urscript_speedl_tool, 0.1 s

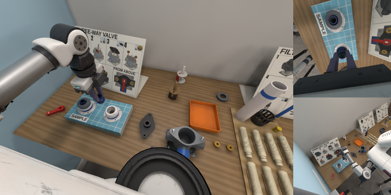R -195 363 303, -1 100 1, 27 -1 96, 23. Base. Camera 1334, 0 78 63, 100 0 0

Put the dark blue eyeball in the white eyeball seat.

speedl(in_tool([-0.109, -0.024, 0.087, 0.00, 0.00, 0.00]), a=5)
rq_move(221)
set_base([0.000, 0.000, 0.00])
